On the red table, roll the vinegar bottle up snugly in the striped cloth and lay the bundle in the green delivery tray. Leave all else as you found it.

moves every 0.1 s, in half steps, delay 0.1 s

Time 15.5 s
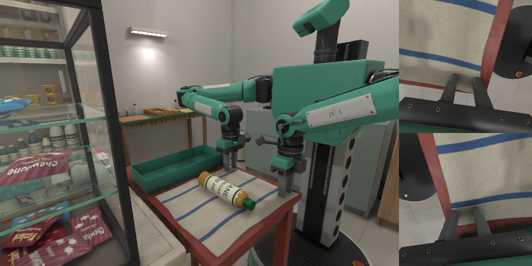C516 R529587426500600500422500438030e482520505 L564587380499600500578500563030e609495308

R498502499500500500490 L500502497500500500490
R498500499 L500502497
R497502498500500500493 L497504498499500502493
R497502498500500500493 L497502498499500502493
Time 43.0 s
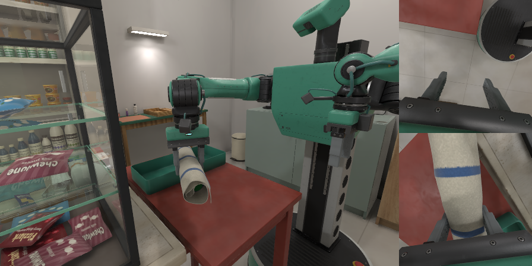C516 R492563375500600499402500481055e486506467 L587553362500600500578500563070e654486299

R489494562501536498500
R489498562502536501500
R487498563502538501500
R489496562501536498500
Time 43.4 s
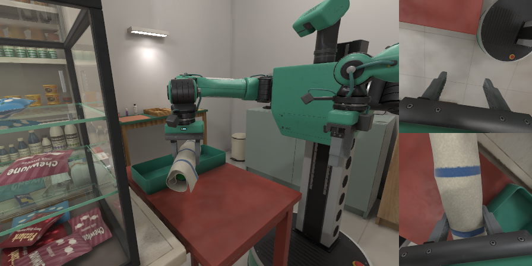C516 R489562388500600500400500509055e483505480 L587553363500600500578500563070e654486299

R489496562501536498500
R489496562500536500500
R489498562500536500500
R489498562500536500500
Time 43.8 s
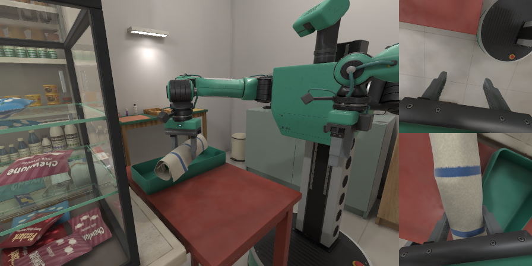C516 R486563401500600500407500536055e482505494 L587553363500600500578500563070e654486299

R489496562501536498500
R489496562501536498500
R488496559502536501500
R489496557502534501500e507496548
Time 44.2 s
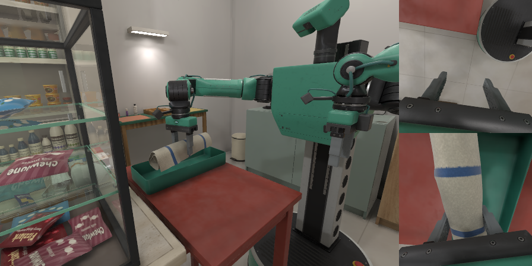C516 R483563415500600500421500561055e482506507 L587553363500600500578500563070e654486299

R490496553500532500500e508494546
R494496541500524500500
R497496528500514500500
R499496512500508500500
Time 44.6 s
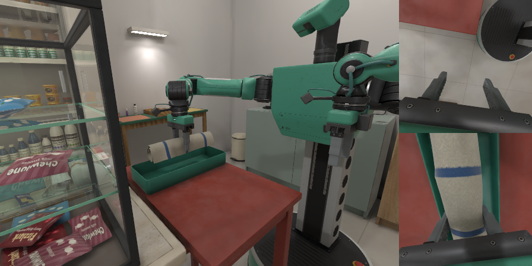C516 R481563425500600500435500576055e484505518 L587553363500600500578500563070e654486299

hold
hold
hold
hold
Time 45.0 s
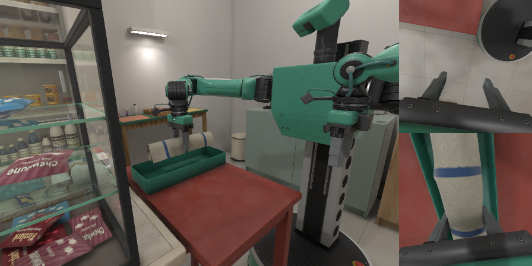C516 R481563425500600500437500578055e485505519 L587553363500600500578500563070e654486299

hold
R503496500
hold
R503496500
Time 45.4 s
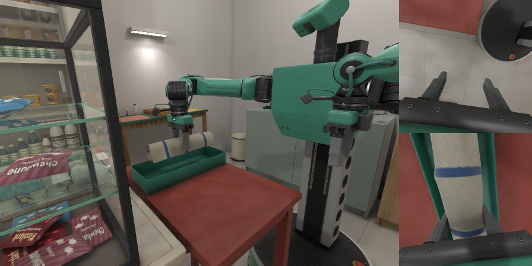C516 R481563425500600500437500578055e485505519 L587553363500600500578500563070e654486299

hold
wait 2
R490504500
R481518498
R483544500
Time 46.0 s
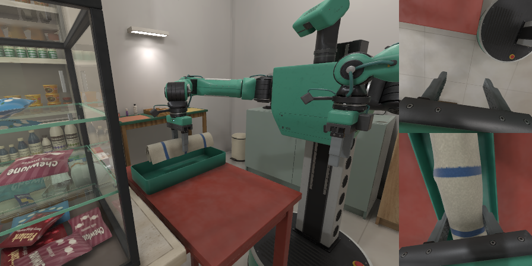C516 R479565425500600500437500578055e484506519 L587553363500600500578500563070e654486299

R490568503500498500500
R499568502
R505554496
R508536493
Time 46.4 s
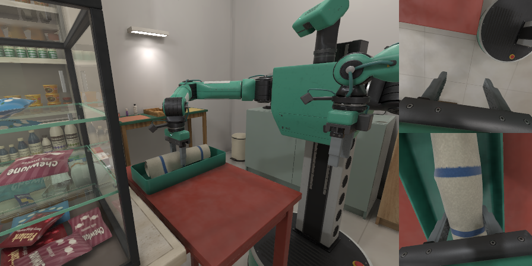C516 R477579425500600500436500577055e484512518 L587553363500600500578500563070e654486299

R508524493500500500519
R505510496
R504498501
hold
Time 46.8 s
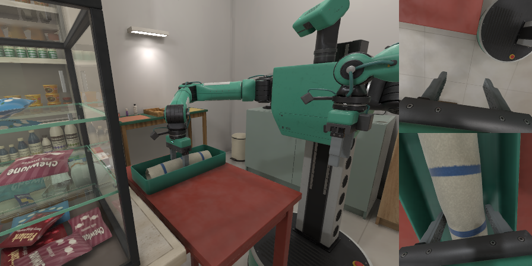C516 R478584424500600500436500577074e484515516 L587553363500600500578500563070e654486299

hold
hold
hold
hold
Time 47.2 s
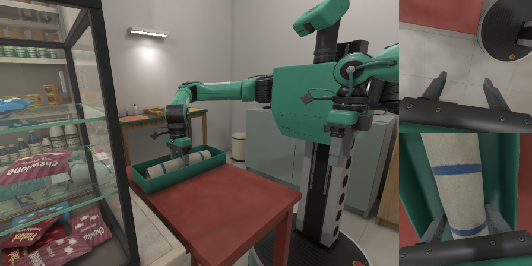C516 R478584424501600500436500577074e484514516 L587553363500600500578500563070e654486299

hold
R502488501
R502472501e498486499
R503448500e500474497 Le500498500
R502430501500500500516e501468498
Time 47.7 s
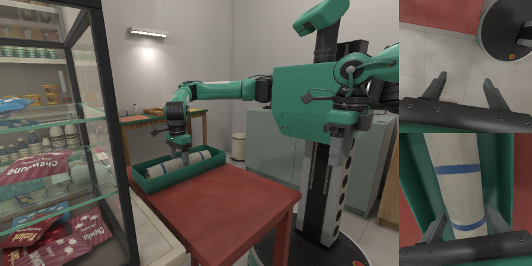C516 R479580424501600500436500577074e484513517 L587553363500600500578500563070e654486299

R502416507
R506410515
R509414532
R512426547
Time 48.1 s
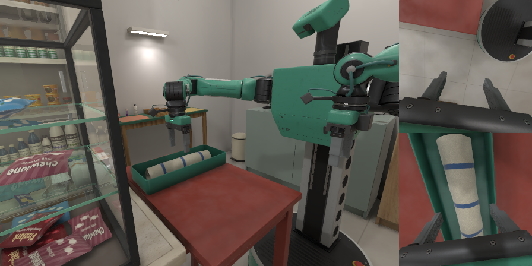C516 R479561426500600500436500577090e485506519 L587553363500600500578500563070e655487299

R513434555
R513444552
R510462540
R506478525
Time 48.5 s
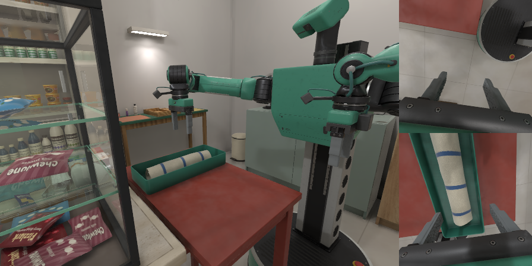C516 R481548437500600500436500577090e488502529 L587553363500600500578500563070e655487299

R504488511
hold
hold
hold
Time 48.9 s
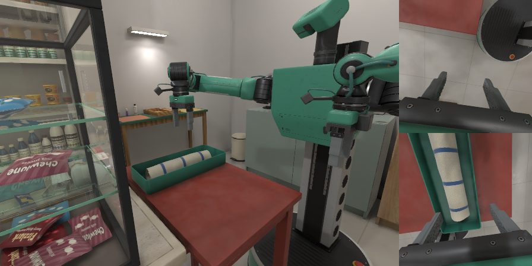C516 R482546439500600500436500577090e489501532 L587553363500600500578500563070e655487299

hold
hold
hold
hold
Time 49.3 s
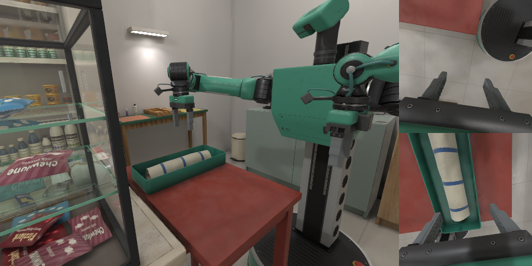C516 R482546439500600500436500577090e489501532 L587553363500600500578500563070e655487299

hold
hold
hold
hold
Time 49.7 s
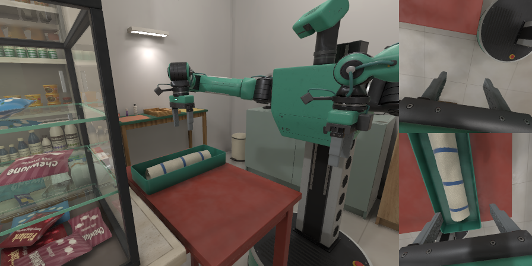C516 R482546439500600500436500577090e489501532 L587553363500600500578500563070e655487299

done
